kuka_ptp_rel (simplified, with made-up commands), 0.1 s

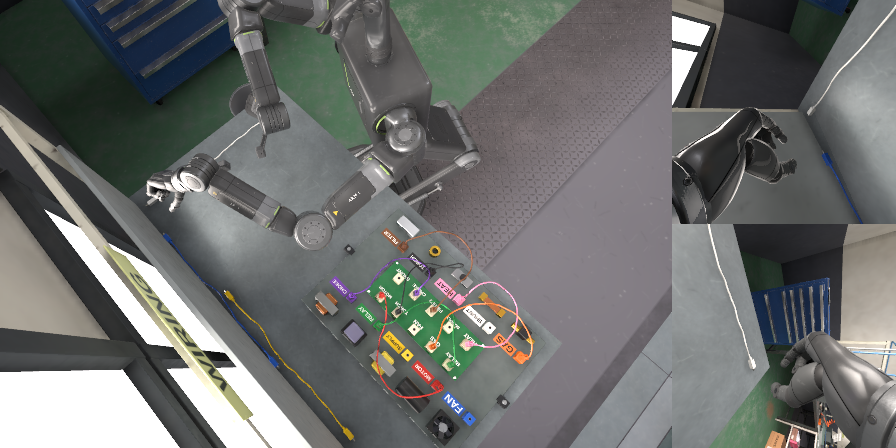R joints 132 1 -113 104 116 -113 122, 353 -79 148, -44 -42 -79, 69 -72 -1, 16, tips 15 25 124, 15 69 125, 7 43 74, -10 40 66, -21 39 59. L joints 87 24 -60 77 53 -65 -28, 707 112 149, 53 28 -80, -47 89 1, 16, tips 15 -25 124, 15 -69 125, 7 -44 74, -10 -40 66, -21 -39 60. Torso joints 194. Base. Camera 402 676 1169, -10 -32 -94, -94 34 -1

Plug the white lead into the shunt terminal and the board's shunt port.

R: PTP_REL {A1 -1.21, A2 1.54, A3 -2.99, A4 -0.81, A5 2.15, A6 -0.21, A7 0.55}
R: GRIP(15.9)
L: PTP_REL {A1 -0.61, A2 -2.81, A3 -1.32, A4 -3.11, A5 -3.08, A6 4.08, A7 -1.01}
L: GRIP(15.9)
